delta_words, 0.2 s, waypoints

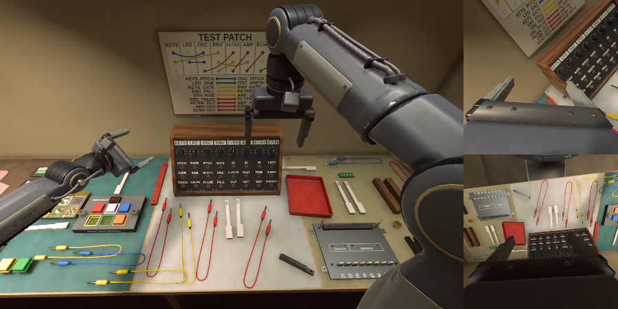R 99 299 378, 0 100 0, -100 0 0, 110. L -313 445 533, 36 30 88, 65 60 -47, 110. Base. Head 0 42. Camera 746, 0 67 74, 100 0 0

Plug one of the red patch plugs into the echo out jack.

R right 0 tipaway 0 L left 38 down 38 near 34 tipnear 14 ccw 4 tipright 6 B500500500 E499500
